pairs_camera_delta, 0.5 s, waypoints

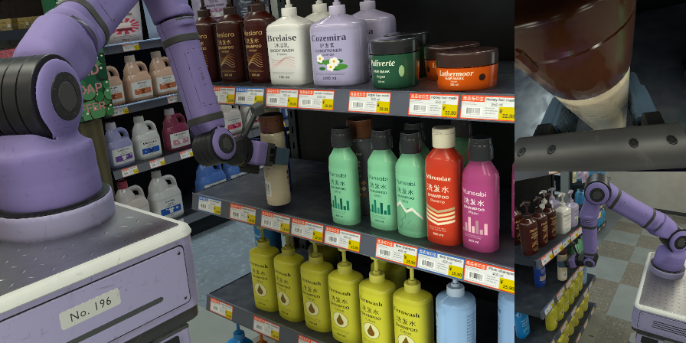R 40 -39 1428, 71 7 70, 69 12 -71, 55. Camera 1251, -10 -96 -27

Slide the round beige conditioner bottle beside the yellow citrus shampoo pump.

position x=+80 y=+12 z=-42 rotation rx=-0.1 ry=+0.1 rz=-0.2 grip=-8
